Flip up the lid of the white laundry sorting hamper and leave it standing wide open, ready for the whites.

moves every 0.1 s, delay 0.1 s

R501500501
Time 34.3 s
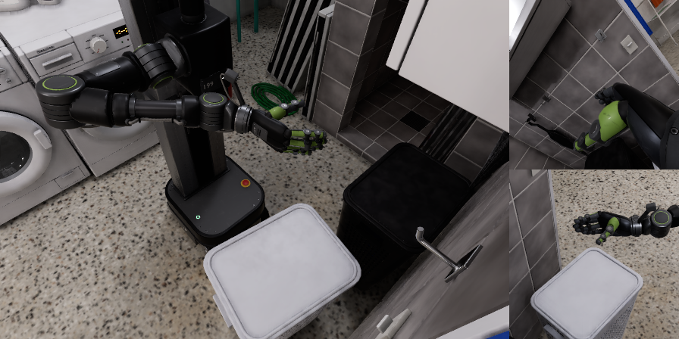C552 R529622375592502538538508408083t516498613i525600610m507602614r489602610l471598591e401612378

R499503499500501502500
R497508497501502504500
R494515493502504507500
R492523489502505510500
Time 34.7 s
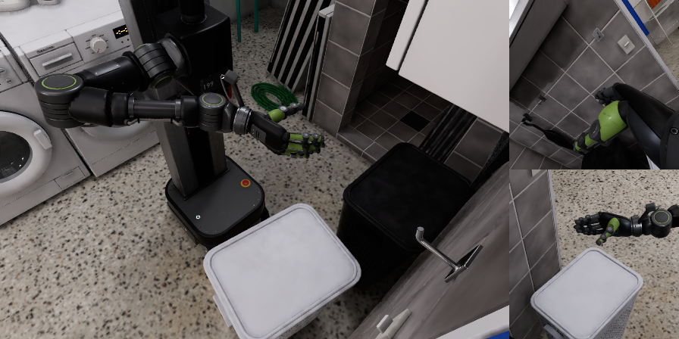C552 R527626373593507535535511407083t516498613i525600610m507602614r489602610l471598591e400612379

R490529486503507513500
R488533484504508516500e496495504
R486535483504508517500e496503502
R486537483504508516500e498508499
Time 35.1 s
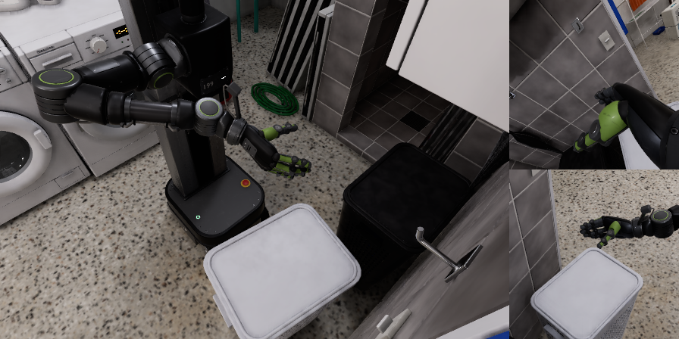C552 R522639366593525527521522405083t516498613i525600610m507602614r489602610l471598591e398611381

R486538483505509516500e499506498
R486539483505509517500e503501497
R485539483505508517500e508495497
R484538482506508516500
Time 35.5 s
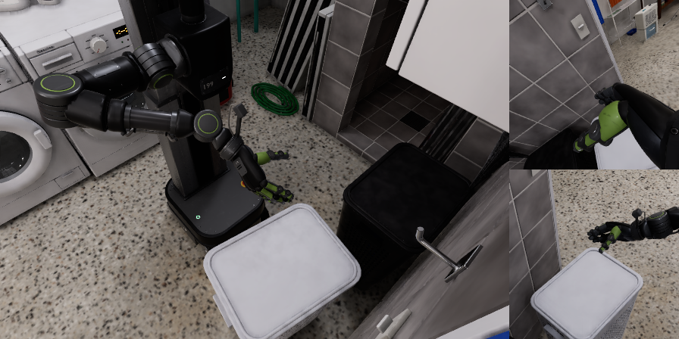C552 R516656358588544518504531405083t516498613i525600610m507602614r489602610l471598591e399612380

R483539482506509516500
R483539482506509516500
R482541482507509516500
R481541482508509515500
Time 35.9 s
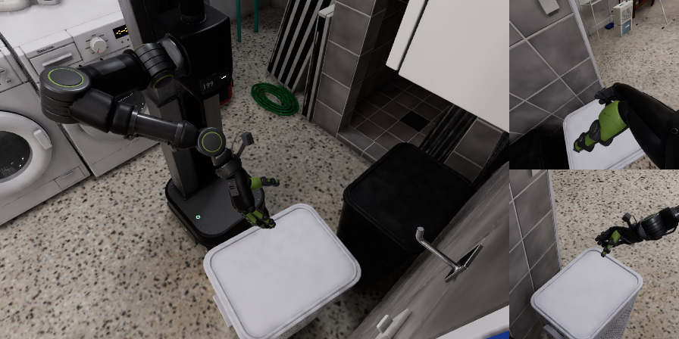C552 R508674350578562513484539409083t516498613i525600610m507602614r489602610l471598591e406607378

R479542482508510514500
R478542482508509514500
R477543482509509513500
R476543482510509512500
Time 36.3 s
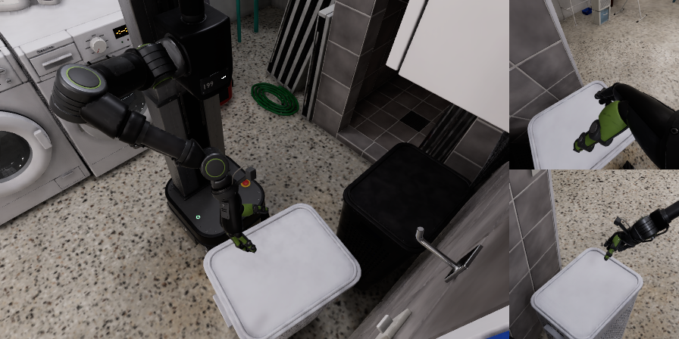C552 R499692342566574512464545418083t516498613i525600610m507602614r489602610l471598591e415605375

R474542484510510511500
R472542485511510510500
R471540486512510507500
R469539487512510505500
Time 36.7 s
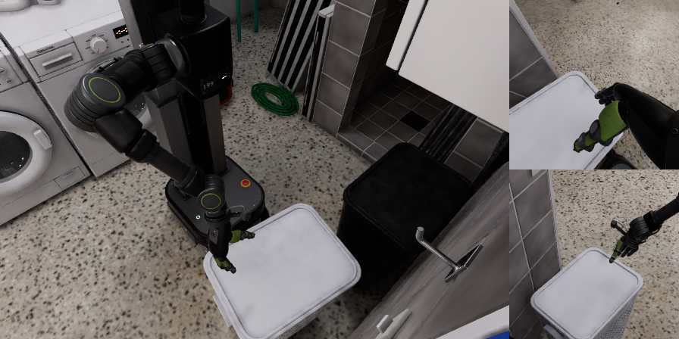C552 R487711335557580516447551433083t516498613i525600610m507602614r489602610l471598591e421610371

R468536489511509503500
R470531492511508501500
R477522495509507499500
R484514497506505499500
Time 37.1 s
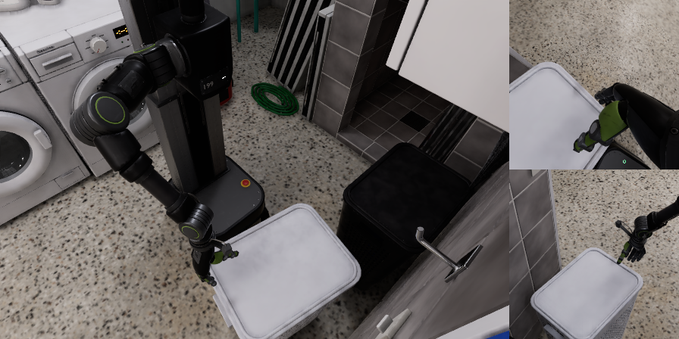C552 R475724331558578522439560448083t516498613i525600610m507602614r489602610l471598591e419619370

R491507499
R496502500501501500500
hold
hold
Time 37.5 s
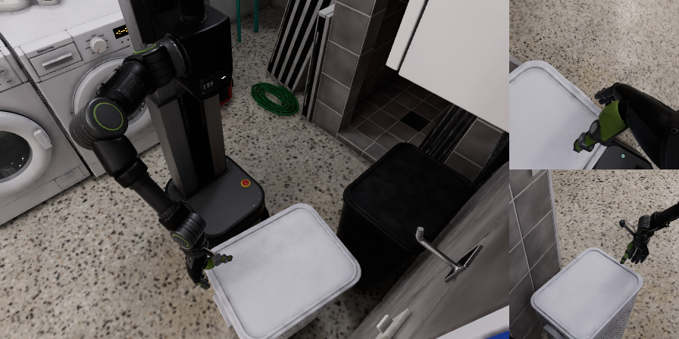C552 R472726331559577523438562452083t516498613i525600610m507602614r489602610l471598591e418620370

hold
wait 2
R501498502
hold
hold
